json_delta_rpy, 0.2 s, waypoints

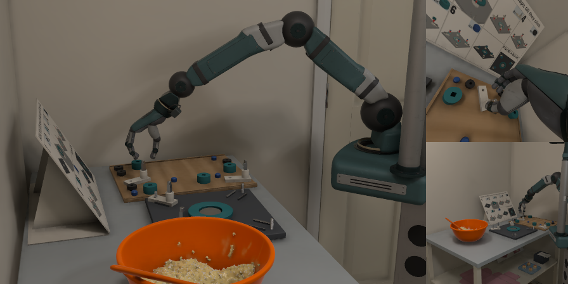R 660 329 101, 0 0 -100, 89 46 0, 33, tips 15 23 124, 24 71 125, 7 71 125. Base. Camera -313 1590 606, 48 -83 -28, -86 -50 0

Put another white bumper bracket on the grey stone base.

{"arm": {"position": {"x": 17.8, "y": -14.2, "z": -5.2}, "rotation": {"roll": 0.0, "pitch": 0.0, "yaw": -1.5}, "thumb": {"thumb_x": 0.2, "thumb_y": 0.0, "thumb_z": 0.1}, "index": {"index_x": 0.0, "index_y": 0.1, "index_z": 0.0}, "middle": {"middle_x": 0.0, "middle_y": 0.1, "middle_z": 0.0}}, "base": {"forward": 0.2, "left": 0.0, "turn_left": 0.0}}
